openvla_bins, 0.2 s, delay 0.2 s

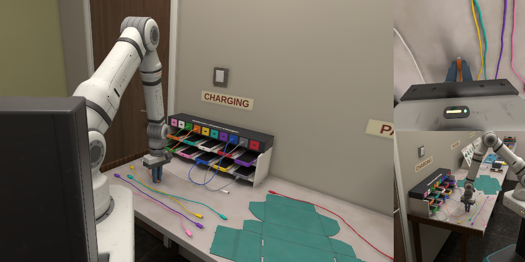R -174 210 1007, -7 95 31, -70 18 -69, 12. Base. Camera 537, 7 -95 -31

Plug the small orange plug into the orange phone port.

129 121 126 128 128 128 0 128 128 128
